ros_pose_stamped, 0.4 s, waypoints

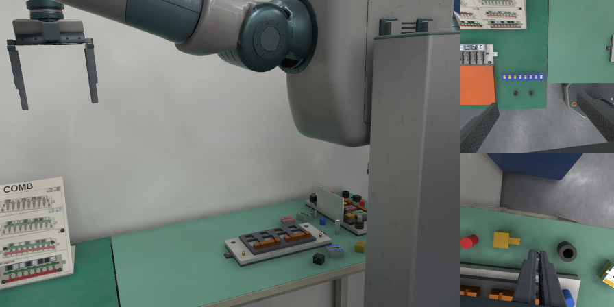R 392 -503 38, 0 0 -100, -99 14 0, 6. L 401 527 535, 0 0 -100, 0 -100 0, 128. Base. Camera -500 593 608, 86 -45 -25, -48 -88 -5
right_pose: {position: {x: 0.3925, y: -0.5029, z: 0.0383}, orientation: {x: 0.656, y: -0.755, z: -0.003, w: 0.000}}
right_gripper: {position: 0.0056}
left_pose: {position: {x: 0.4009, y: 0.5275, z: 0.5347}, orientation: {x: 1.000, y: 0.000, z: -0.001, w: 0.001}}
left_gripper: {position: 0.1280}
base: {forward: 0.0000, left: 0.0000, turn_left: 0.000}

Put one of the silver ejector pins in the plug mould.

right_pose: {position: {x: 0.3943, y: -0.4610, z: 0.1290}, orientation: {x: 0.656, y: -0.755, z: -0.003, w: 0.001}}
right_gripper: {position: 0.0000}
left_pose: {position: {x: 0.4003, y: 0.5273, z: 0.5351}, orientation: {x: 1.000, y: 0.000, z: -0.001, w: 0.001}}
base: {forward: 0.0000, left: 0.0001, turn_left: 0.000}
